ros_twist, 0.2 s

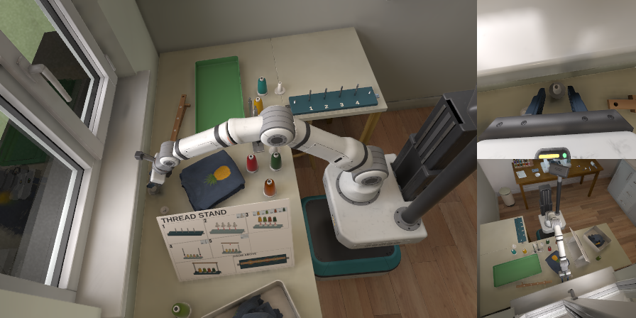R 854 -72 891, 59 -5 -80, -8 -100 1, 44. Base. Camera 439 497 1907, 6 -52 -85, -99 7 -11

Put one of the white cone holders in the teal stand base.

twist: {linear: {x: 0.001, y: 0.001, z: -0.003}, angular: {x: 0.02, y: -0.02, z: -0.04}}
gripper: {position: 0.044}
cmd_vel: {linear: {x: 0.000, y: 0.000}, angular: {z: 0.00}}
